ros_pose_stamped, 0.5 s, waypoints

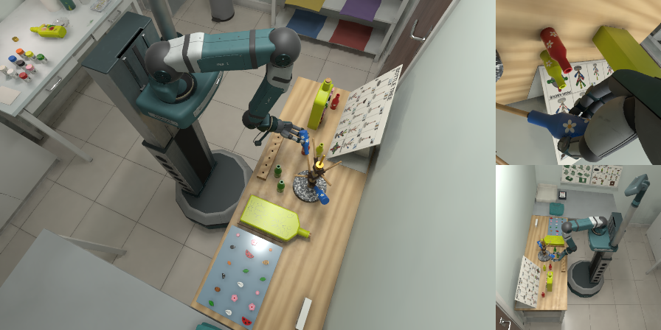R 493 138 196, 98 -18 -10, 10 81 -57, 28, tips 14 24 125, 21 67 125, 4 67 125. Base. Camera 550 -421 1163, -21 35 -91, 91 41 -6
pose: {position: {x: 0.4926, y: 0.1378, z: 0.1955}, orientation: {x: -0.157, y: 0.724, z: -0.261, w: 0.619}}
gripper: {position: 0.0277}
thumb: {thumb_x: 0.0145, thumb_y: 0.0245, thumb_z: 0.1247}
index: {index_x: 0.0213, index_y: 0.0673, index_z: 0.1253}
middle: {middle_x: 0.0044, middle_y: 0.0671, middle_z: 0.1252}
base: {forward: 0.0000, left: 0.0000, turn_left: 0.000}

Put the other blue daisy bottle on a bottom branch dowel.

pose: {position: {x: 0.5145, y: 0.1111, z: 0.1633}, orientation: {x: -0.104, y: 0.721, z: -0.272, w: 0.628}}
gripper: {position: 0.0126}
thumb: {thumb_x: 0.0147, thumb_y: 0.0327, thumb_z: 0.1232}
index: {index_x: 0.0209, index_y: 0.0622, index_z: 0.1242}
middle: {middle_x: 0.0038, middle_y: 0.0632, middle_z: 0.1241}
